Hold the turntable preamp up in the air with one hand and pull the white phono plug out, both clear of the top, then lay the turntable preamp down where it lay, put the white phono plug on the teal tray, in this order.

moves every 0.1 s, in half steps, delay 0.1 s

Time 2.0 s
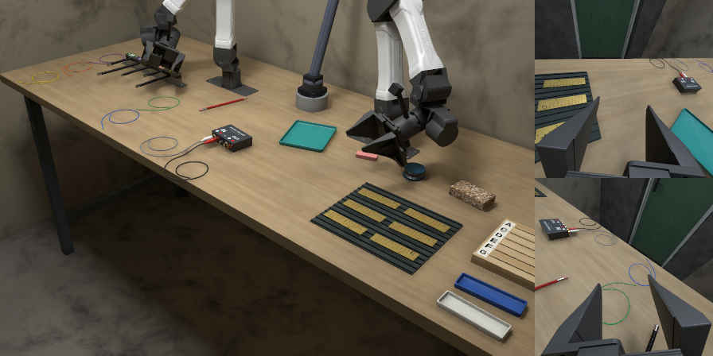C532 R418644644486541410410458495075 L548645525414544474465487593075

hold
R500498492502494504500 L496500500496504498500
R501496482507486510500 L488498503490512493500
R502490466511474517500 L480496503479524487500
R503486452516462527500 L472490504469536482500
R507480438518452535500 L466488502461544480500
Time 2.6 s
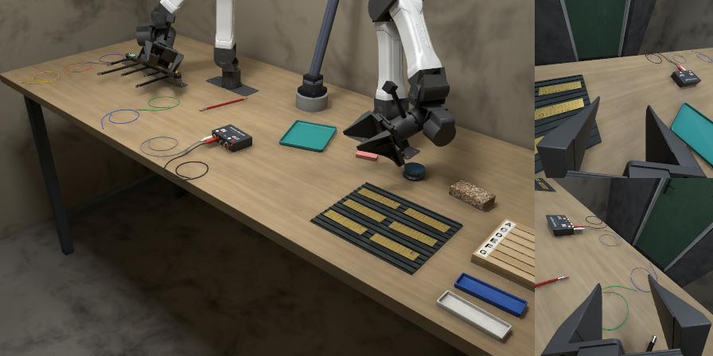C532 R419642636498547412419447474075 L544644527414548483483504598075

R514476427518446539500 L460492508459550480500
R524474419516444539500 L461496510457554480500
R531472414516442541500 L459496510455556480500
R541468412512444541500 L459498510455556482500
R549464409508444544500 L459500514457556486500
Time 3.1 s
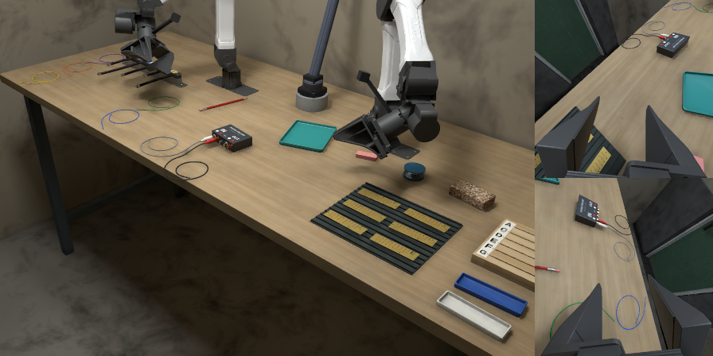C532 R425635617517558421458431441075 L535643530418557501526536590075

R559464409504446542500 L461502516457558488500
R563466412502450538500 L461502518457558490500
R562474422500456532500 L461504518457558490500
R554484433499464526500 L461504518458558492500
R545490447499474520500 L463504518460558494500
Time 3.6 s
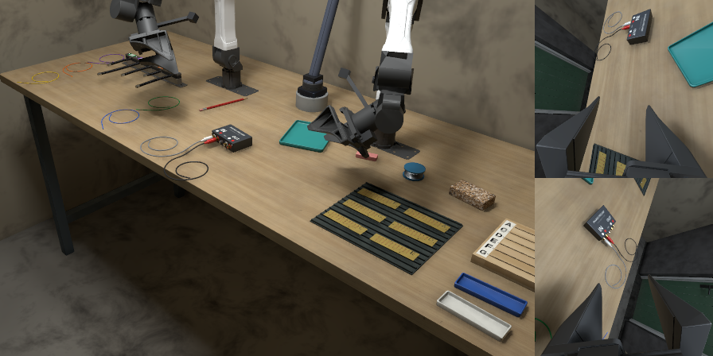C532 R440627597528565430506426433075 L526644535427566517565559547075

R536494460497482516500 L463506518460560496500
R521494473497488512500 L463508520460562498500
R505496484 L463510520462562498500
L461510520462562500500
R496500492 L459510520462562502500
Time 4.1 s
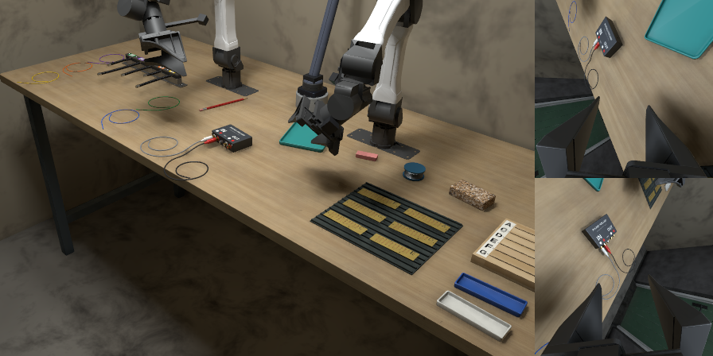C532 R445626592530566432517426435075 L516646540441575529574565482075

L459510520462564502500
L461508520464564502500
L459508522466564504500
L457508524466564506500
L455510527466566506500
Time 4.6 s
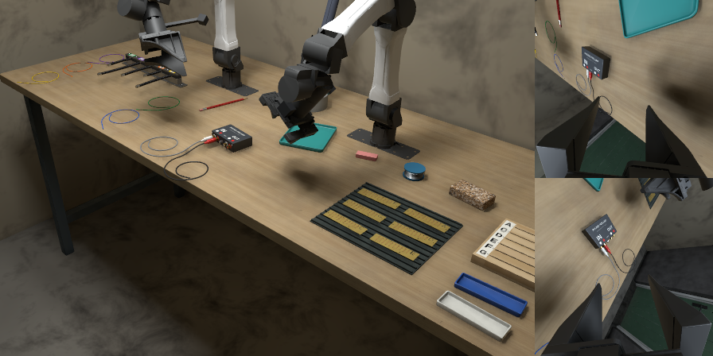C532 R445626592530566432517426435075 L506648546454582534545554429075

L454510529466566506500
L454512531468566508500
L454510533468566508500
L454510535470566508500
L452510539470566508500
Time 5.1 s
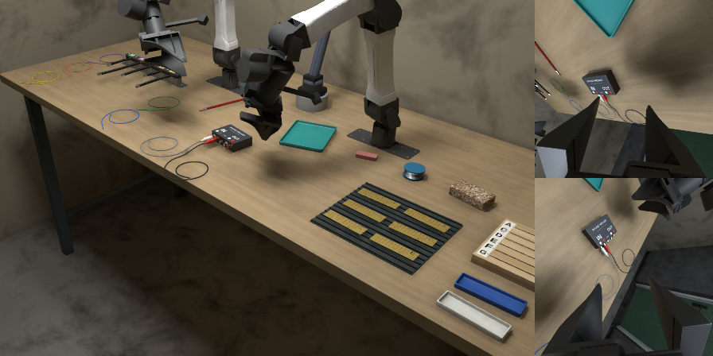C532 R445626592530566432517426435075 L496650553464587533499535406075

L450510545472568510500
L451512549472568510500
L453514549474566509500
L453516551474564509500
L457518550478558507500
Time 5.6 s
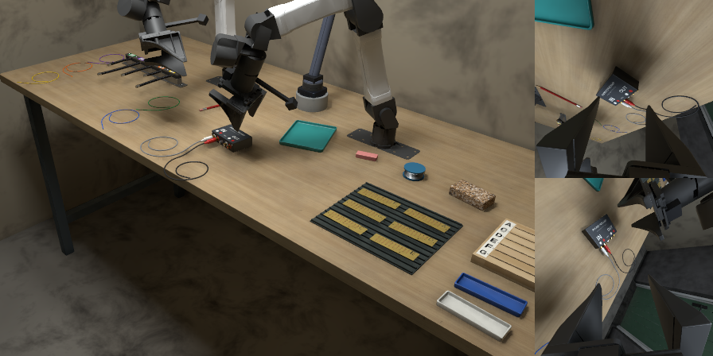C532 R445626592530566432517426435075 L484652565474592530445512417075

L462520546480548507500
L472522534484536505500
L477524523488528505500
L483520513494518504500
L486512507
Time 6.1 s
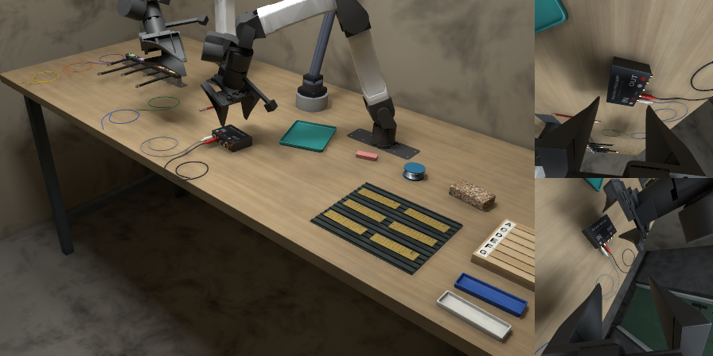C532 R445626592530566432517426435075 L478656573478594528423501436075

hold
hold
L496512502
L496518500498502498500
L498528498498502496500
L500540498498504494500
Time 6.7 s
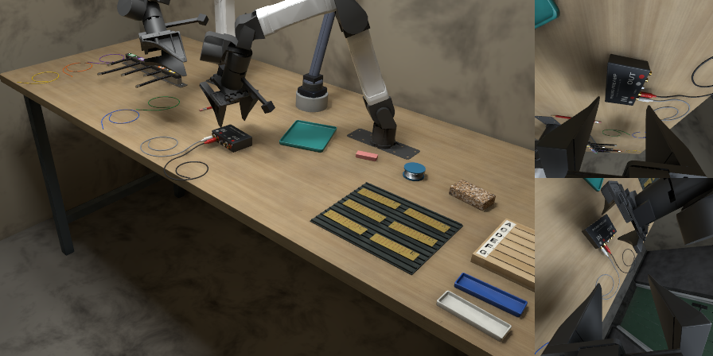C532 R445626592530566432517426435075 L478658572478594527423501436075

L502548500498504494500
L502548500
L502544498498502496500
L502538498
L502532500
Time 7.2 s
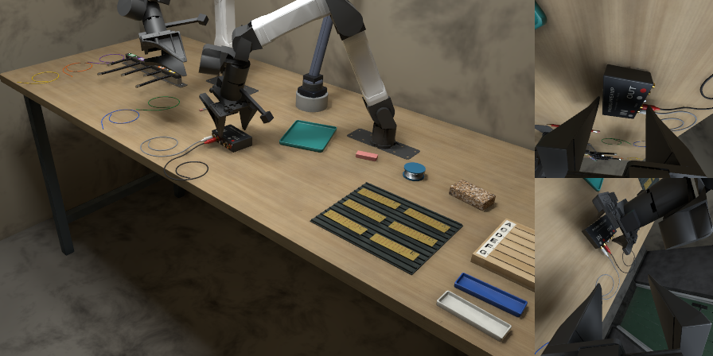C532 R445626592530566432517426435075 L478666572481594527422502437075

hold
L502518500
hold
hold
hold
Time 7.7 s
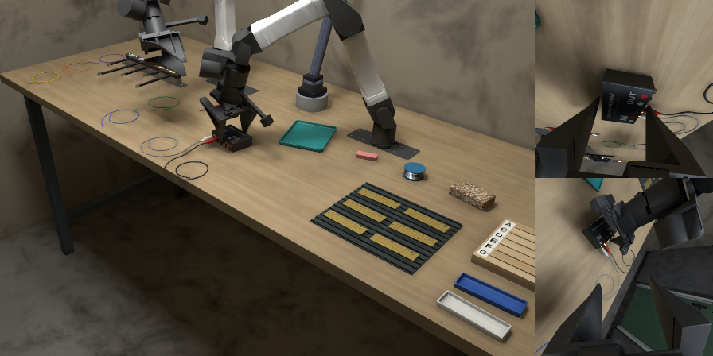C532 R445626592530566432517426435075 L478667572481594527422502437075

L502514500500502498460
L502514500500502498460
L500514500498502498460
L500514500498502498490
L500514498498502498490
L500514498498502498490
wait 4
R496502494500500504461 L498486500502502500500
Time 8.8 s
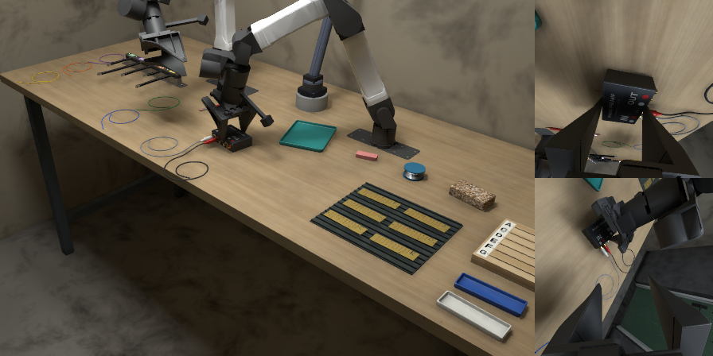C532 R445626592530566432517426435075 L478667572481594528422503437065

L498460500508504504500
L498434502519508513500
R496500492 L492416498528510527500
L488404495532510536500
R498500492498500504500 L488410497532510540500
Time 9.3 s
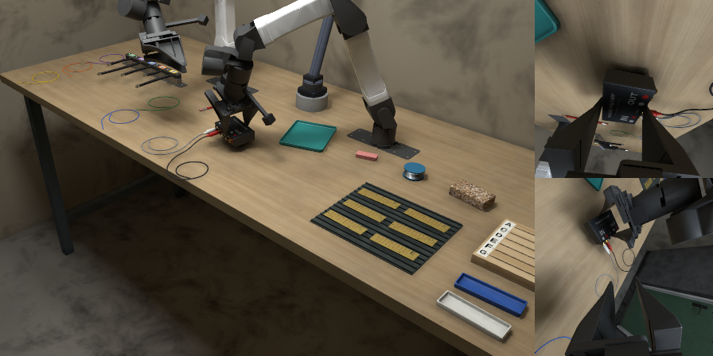C532 R445626592530567432517426435036 L479657572477587544419507442065

R505504482498498506500 L496426500534510536500
R518508469496494508500 L498438504536510534500
R536514456497490510500 L498446500534510534500
R545520447497488510500 L498450498532510534500
R547526447497488510500 L494452496528510535500
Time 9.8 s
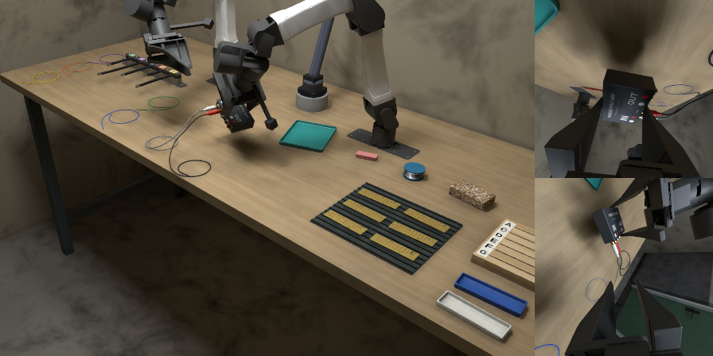C532 R453627583531566431527425440036 L481648571464563569413505450065

R543528452499490510500 L494452496526508533500
R536524460498492508500 L496454500522506529500
R526520468500494506500 L498460500519506523500
R513514479 L496466504513504519500
hold
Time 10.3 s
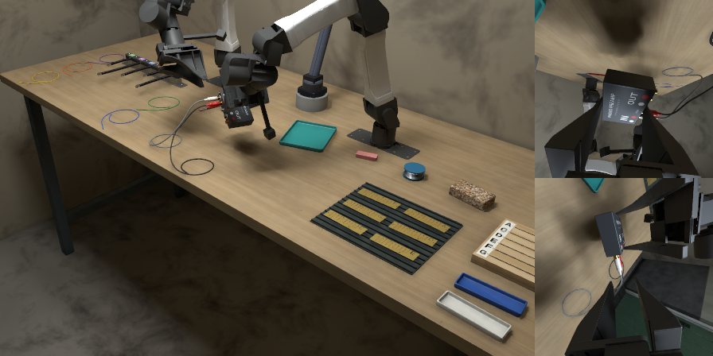C532 R460631577532567433534426442036 L481644570460550577411500454065

hold
hold
R501512488 L494474504
R507524484
R515538483500502500500
R519550485
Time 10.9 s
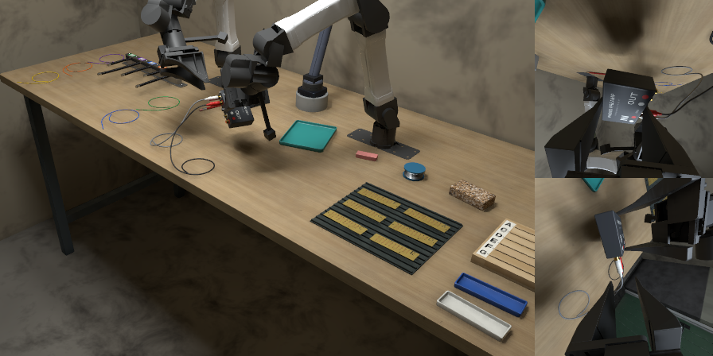C532 R461632575531566432535425444036 L481644570460550577411500454065

R517550483504500498500
R515544481
R511534483
R509528487
R504522492
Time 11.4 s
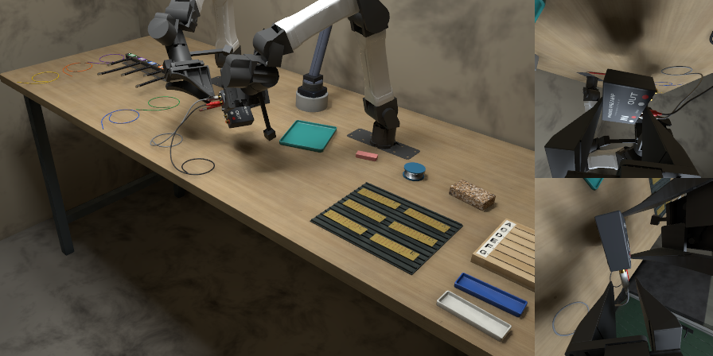C532 R465640572532566432534425443036 L481644570460550577411500454065

hold
hold
hold
R502514498502502500464
hold
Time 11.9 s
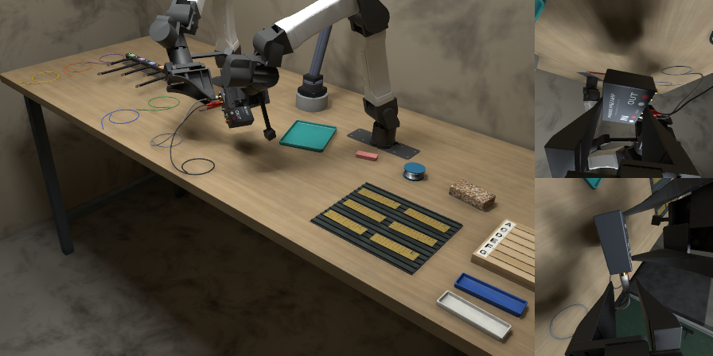C532 R465640571532566432534425444014 L481644570460550577411500454065

hold
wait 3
R471508486499510510500 L513474521512502499500
R442498469491518521500 L534472536519504487500
R419488454484526529500 L553470547525504477500
R389476440478536537500 L565466560532504468500
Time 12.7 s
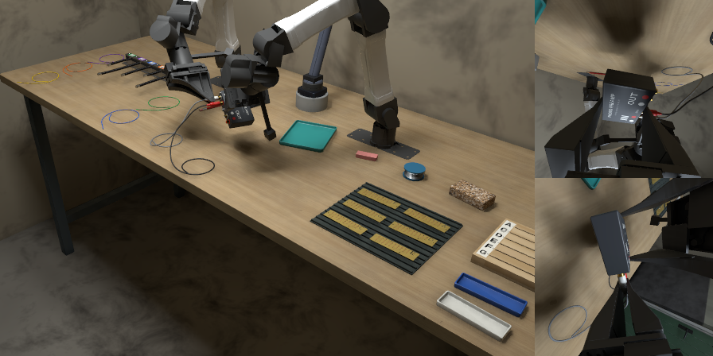C532 R464640570531566431534425444010 L482644571462551577411502455065

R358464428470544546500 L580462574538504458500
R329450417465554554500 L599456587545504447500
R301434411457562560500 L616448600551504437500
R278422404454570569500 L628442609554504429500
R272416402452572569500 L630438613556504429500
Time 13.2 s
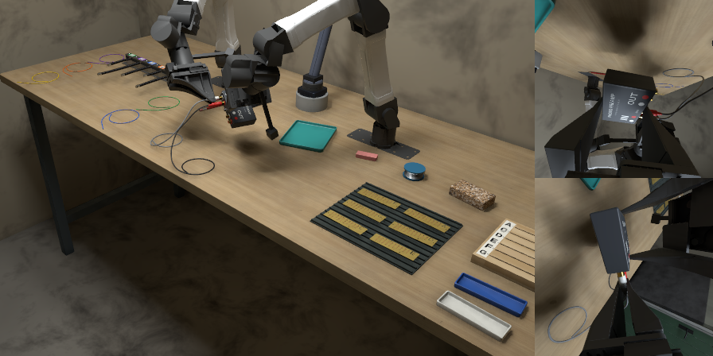C532 R463640570529566431534425443010 L484644571464551578411505455065

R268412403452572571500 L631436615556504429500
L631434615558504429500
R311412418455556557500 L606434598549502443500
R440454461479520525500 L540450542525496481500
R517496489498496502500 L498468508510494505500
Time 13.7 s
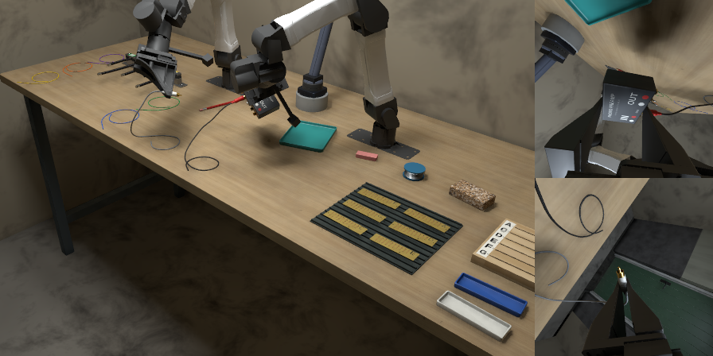C532 R438631560494556417538425446010 L498640582478545586415535460065

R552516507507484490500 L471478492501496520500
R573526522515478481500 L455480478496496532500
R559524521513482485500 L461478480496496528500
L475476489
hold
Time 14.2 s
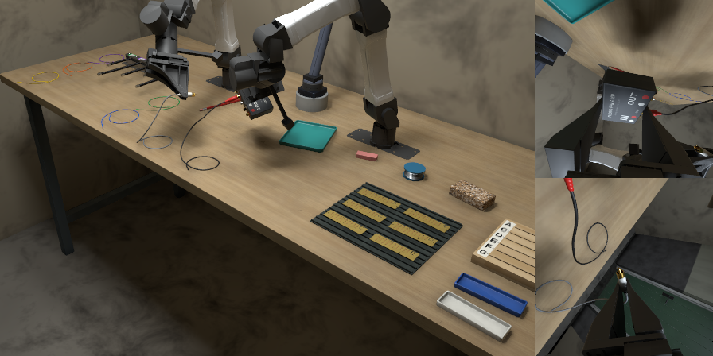C532 R449634562508560421538425446010 L492641579472546584413524458065

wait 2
L482478497494498508500
L478484495486496507500
L471490492476494503500
L468492496470494502500
L464492498466496502500
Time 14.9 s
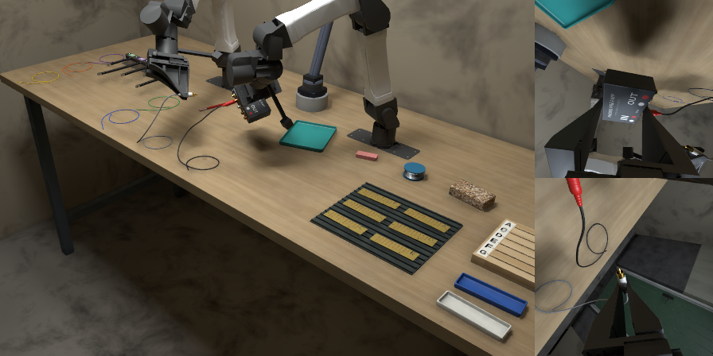C532 R449634562508560421538425446010 L489644576472560575416522451065

L462492498464496502500
L462494494464494502500
L460502494466492502500
L460512492466494500500
L458522492464494498500
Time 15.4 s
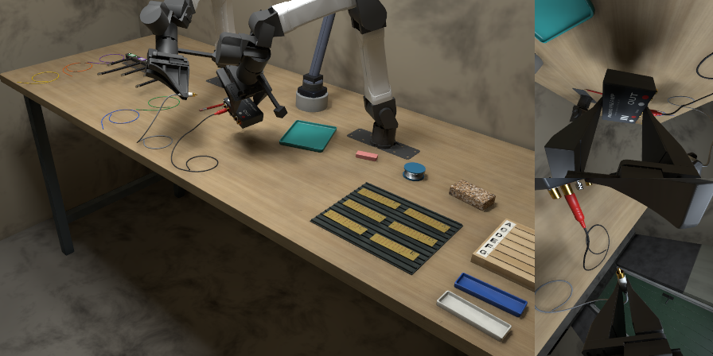C532 R449634562508560421538425446010 L485648575474580553419512442065

L460534492464494498500
L462544492466494498500
L464552494474496501500
L470550500484496505500
L480540503492498504500
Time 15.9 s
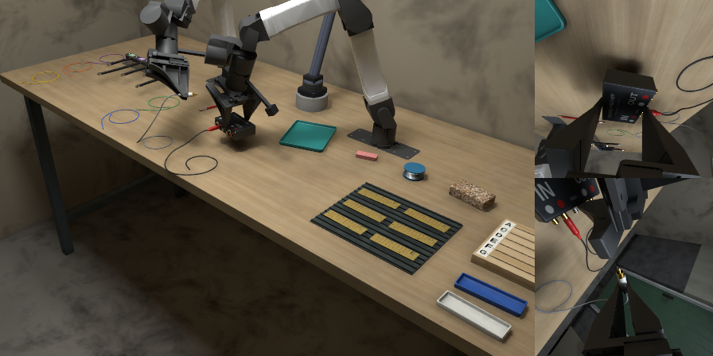C532 R449634562508560421538425446010 L479661572477593528422499437065

L488528505
L490520503
L490516503
hold
hold
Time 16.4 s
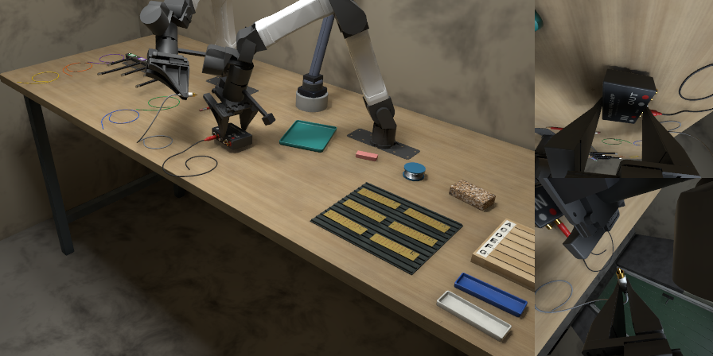C532 R449634562508560421538425446010 L478666572478594527422499437065

hold
L490500503500500504511
hold
hold
hold
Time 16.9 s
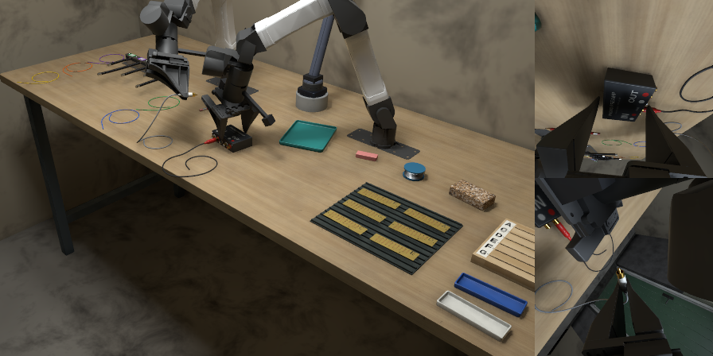C532 R449634562508560421538425446010 L478666572478594527422499437075

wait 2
L490482503
L492462498498498504500
L499440480496494506500
R512512505 L506426458494490508500
R526514503508496496500 L518420427491482511500
